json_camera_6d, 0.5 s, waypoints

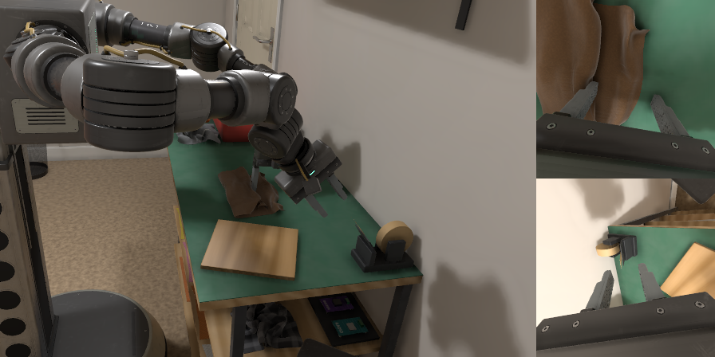R 121 45 881, 52 61 60, -75 66 -2, 40. L 6 23 1298, -14 89 43, 96 2 28, 84. Base. Camera 608, 8 -89 -44
{"right": {"position": [0.121, 0.045, 0.881], "rotation": [0.408, 0.438, -0.801, -0.749, 0.663, -0.019], "gripper": 0.040}, "left": {"position": [0.006, 0.023, 1.298], "rotation": [-0.242, -0.449, 0.860, 0.960, 0.016, 0.278], "gripper": 0.084}, "base": [0.000, 0.000, 0.000]}

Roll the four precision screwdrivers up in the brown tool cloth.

{"right": {"position": [0.122, 0.046, 0.881], "rotation": [0.408, 0.438, -0.801, -0.749, 0.662, -0.020], "gripper": 0.040}, "left": {"position": [0.012, 0.024, 1.299], "rotation": [-0.242, -0.449, 0.860, 0.961, 0.015, 0.278], "gripper": 0.091}, "base": [0.000, 0.000, 0.000]}
